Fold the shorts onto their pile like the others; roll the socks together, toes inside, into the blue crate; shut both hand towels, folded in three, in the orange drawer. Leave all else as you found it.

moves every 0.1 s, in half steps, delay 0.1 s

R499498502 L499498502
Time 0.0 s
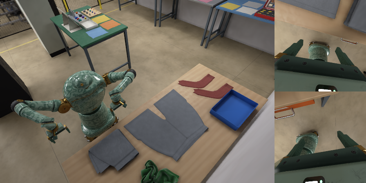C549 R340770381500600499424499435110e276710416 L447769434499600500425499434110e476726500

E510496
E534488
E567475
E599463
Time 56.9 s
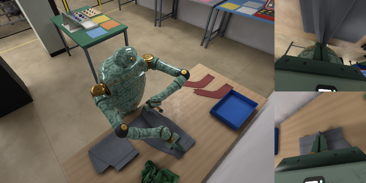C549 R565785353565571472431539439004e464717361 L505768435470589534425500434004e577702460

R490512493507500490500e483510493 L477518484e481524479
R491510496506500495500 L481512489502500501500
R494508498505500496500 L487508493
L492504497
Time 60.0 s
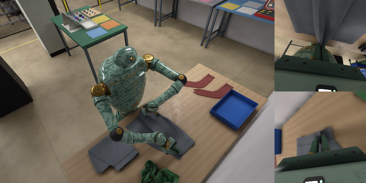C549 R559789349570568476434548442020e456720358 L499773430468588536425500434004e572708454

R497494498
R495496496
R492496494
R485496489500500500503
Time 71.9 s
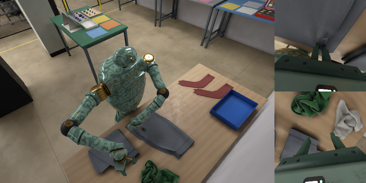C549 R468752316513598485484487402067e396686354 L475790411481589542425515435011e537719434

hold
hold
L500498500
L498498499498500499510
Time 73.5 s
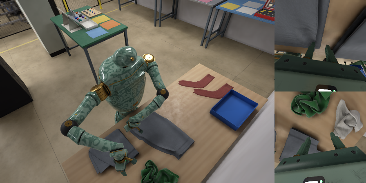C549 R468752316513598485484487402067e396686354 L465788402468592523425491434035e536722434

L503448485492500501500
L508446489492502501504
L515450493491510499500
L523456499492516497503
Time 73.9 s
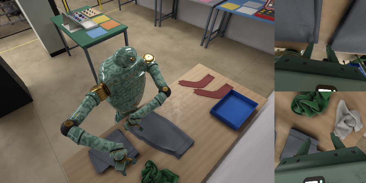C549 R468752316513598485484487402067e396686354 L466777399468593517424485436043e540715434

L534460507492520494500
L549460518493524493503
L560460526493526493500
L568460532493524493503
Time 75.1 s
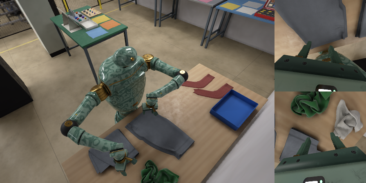C549 R468752316513598485484487402067e396686354 L510755417488599511402490485059e572697454

L575490532496528495500
L575490532495528496503
R500498500 L575490532495528496500
L575492532497528498500
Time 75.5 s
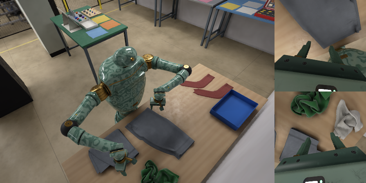C549 R468752316513598485484487402067e396686354 L526753424493599508400493506062e582697467

L576492531497528498500
L578492532495528496500
L580494533495528496500e522516575
L580494533495526496503e516520573
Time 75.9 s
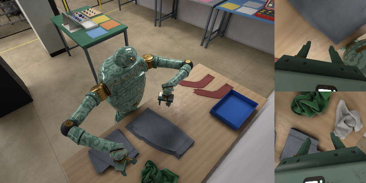C549 R468752316513598485484487402067e396686354 L543751431496600505404495527062e589698483

L581496532495526496500
L578496529495526496500
L572498527497524498500
L562498523497520498500
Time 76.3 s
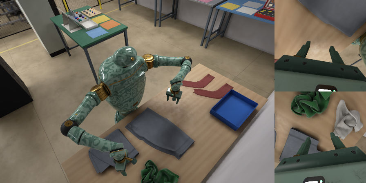C549 R468752316513598485484487402067e396686354 L560750437498600502411498546065e592702500

L544498517497514498500
L529498511498510496500
L514500505
L503500502500502500500
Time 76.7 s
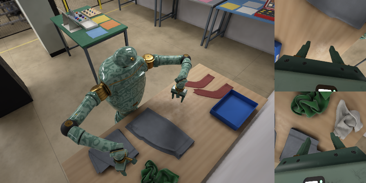C549 R468752316513598485484487402067e396686354 L569750440500600500416500555065e592703509

hold
hold
R507498515500496500500 L494502495
R514500528502490501500 L488504489500502500503
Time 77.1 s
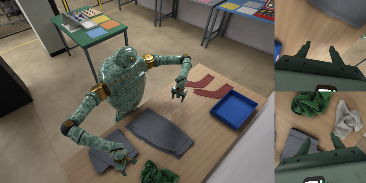C549 R468752317513598485484487402067e396686354 L569750440500600500417500555065e592703509

R524502545502484504500 L480508483500506500500
R533504561503480507500 L476510478500508500500
R537506571503476507500 L473514473500508500500
R541510577504472505503e537486493 L470518470500510500500
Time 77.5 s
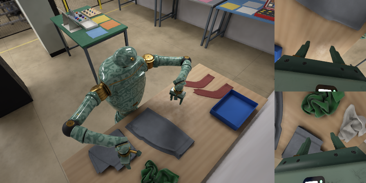C549 R474753327511599488497488401067e399685353 L565752436500600500419500559068e592704504

R541516579505470506500 L467522471500510500500
R539516575504472508500 L470524473500510500500
R538520574505472506500 L473526473498510499500
R537522571505470506500 L474528474498512499503
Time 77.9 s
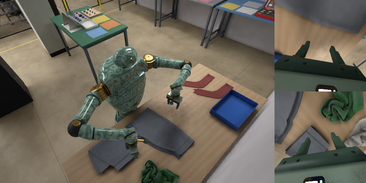C549 R483756344508599492519491402070e408683351 L558757430500600501424500565068e591708495

R536524566505470506500 L473528476499512502500
R533526563504472508500 L475530480499510502500
R530526561504472508500 L477532481500510500500
R529528558504472505503 L479532482500510500500
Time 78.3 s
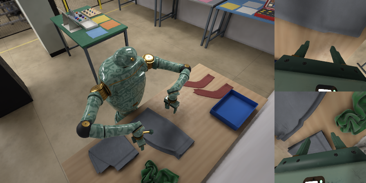C549 R491762358504600497540496409070e420683349 L553764425500600500429500571071e589713488

R528530553504472505500 L479532482500510500500
R527532552504476505500 L480534483498508499500e486536482
R527540552502482501500 L482540484
R527550552500488500500e557522507 L481544486
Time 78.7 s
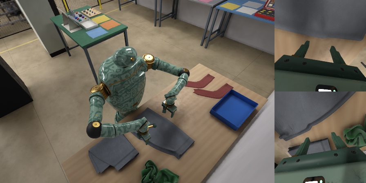C549 R497769370500600500557500418073e432686349 L548771421500600500434500575071e586719483

R526556549500490500500 L482548487
R524558542501490498500 L484550488
R517556532501490498500 L489548492
R510548520500490500500 L492542494
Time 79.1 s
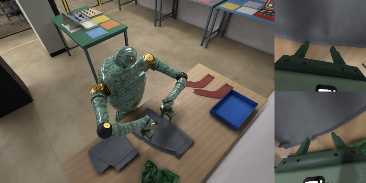C549 R503781379500600500563500423073e444693351 L545782418500600500434500575071e582727480

R505540511 L497536498
R502534504 L499532502
R500526500 L499526502
R498520499 L499522502
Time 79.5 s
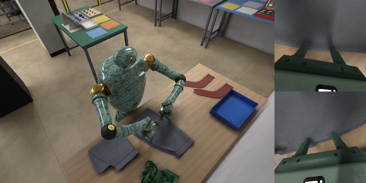C549 R504790381499600500566500425073e448700352 L544790417500600500434500575071e580732480

R498516499 L500516500
R499512502501500498497 L500512500
R499508502 L500508500
R500504500
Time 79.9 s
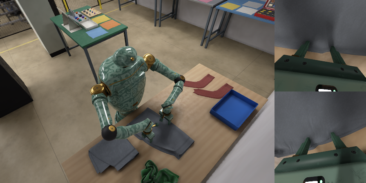C549 R504793381500600500566500425070e448702352 L544793417500600500434500575071e579734481

R500504500 L500504500
hold
hold
R500504500500500500495 L500504500500500500493
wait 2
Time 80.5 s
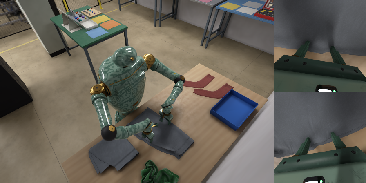C549 R504794381500600500566500425068e448703352 L544794417500600500434500575066e579734481

hold
R500502500499500502492 L500504503500500500494
hold
hold
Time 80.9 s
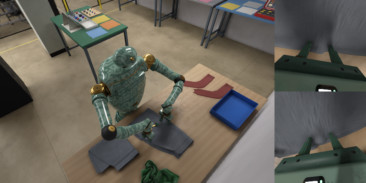C549 R504793381500600500566500425058e448703352 L544794417500600500434500575059e579734481

hold
R500502500500500500494 L500504500500500500493
hold
hold
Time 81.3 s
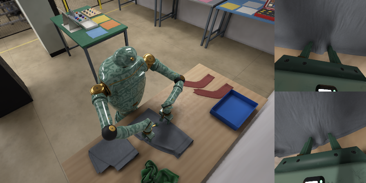C549 R504793381500600500566500425052e449703352 L544794417500600500434500575052e579734481

hold
R500502500500500500493 L502502501500500500493
hold
hold
hold
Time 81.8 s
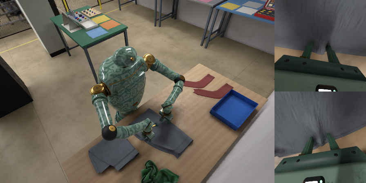C549 R504793381500600500566500425045e449703352 L544793417500600499434500575045e579734481

R498502499500500500493 L499504502503500500493
hold
L499502502500500500500
hold
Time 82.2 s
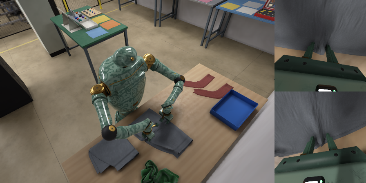C549 R504793381500600500566500425039e448703352 L544793417500600500434500575039e579734481

R500502500500500500493 L499502502500500500493
hold
hold
hold
R500502500500502500493 L500502500500500500493
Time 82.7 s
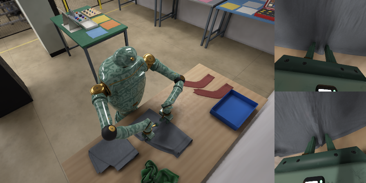C549 R504793381500600500566500425032e448703352 L544793417500600500434500575032e579734481

hold
hold
hold
R498502499500500500493 L500502503502500501493
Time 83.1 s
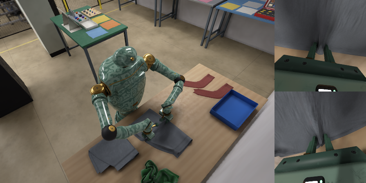C549 R504793381500600500566500425025e448703352 L544793417500600500434500575025e579734481

hold
hold
L500502500
R499502502499500502493 L500502500500500500493
hold
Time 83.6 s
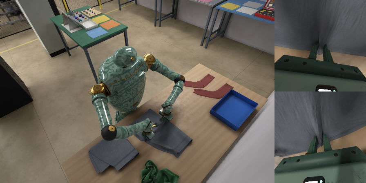C549 R504793381500600501566500425019e448703352 L544793417500600500434500575019e579734481

hold
hold
R498502499500500500495 L502502501500500500493
hold
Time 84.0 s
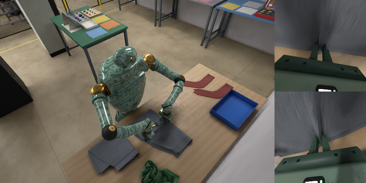C549 R504793381500600500566500425013e449703352 L544793417500600500434500575015e579734481

hold
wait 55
R500496500 L500496500
R500490500 L500490500
R500482500 L500480500
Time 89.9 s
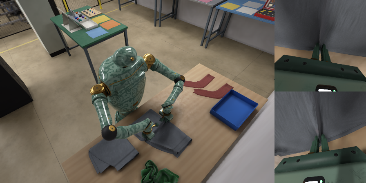C549 R504793381500600500566500425009e448702352 L544793417500600500434500575008e579734481

R497472500 L502472501
R497466500 L502466501
R500462500 L500462500
R500460500 L499462502
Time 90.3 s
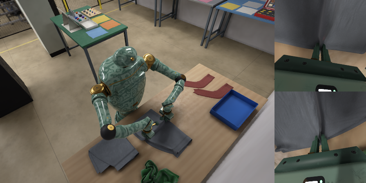C549 R504788381500600500566500425009e447699351 L544788417500600500434500575008e581731480

R500460500 L499462502
R500466500 L500464500
R499472502 L500470500e504486495
R500476500 L500476500
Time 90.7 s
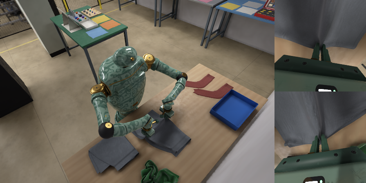C549 R504780381500600500566500425009e446693351 L544780417500600500434500575008e582725479

R500484500 L497484500
R500490500
R499496502 L499496502
hold
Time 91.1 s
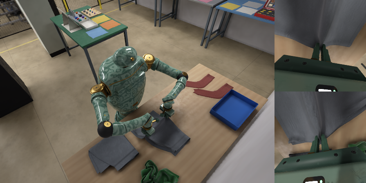C549 R504776381500600500566500425009e446691351 L544776417500600500434500575008e583724479

hold
L500500500
R500498500 L500498500
R500490500498500499500 L500490500498500499500
R500478500 L500478500
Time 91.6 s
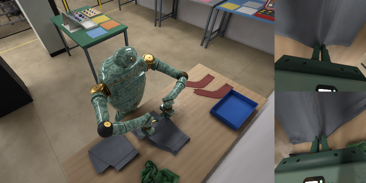C549 R504776381500600500566500425009e446691351 L544776417500600500434500575008e583724479

R500464500497500498500 L500464500498500496500
R500452500497500498500 L502452501498500496500
R501442498497500498500 L503442500497500498500
R502436497495500496500 L504436498495500496500
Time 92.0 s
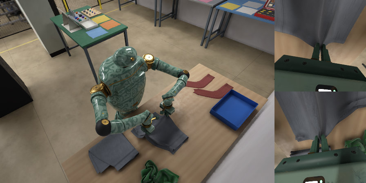C549 R504768381502600498566497425009e444686352 L545768417502600498434502575008e584718478

R502434497495500496500 L502434497495500496500
R502434497495500496500 L502434497495500496500
R504434495495500496500 L505434496496500495500e504458495
R504434495496500495500 L505434496496500495500
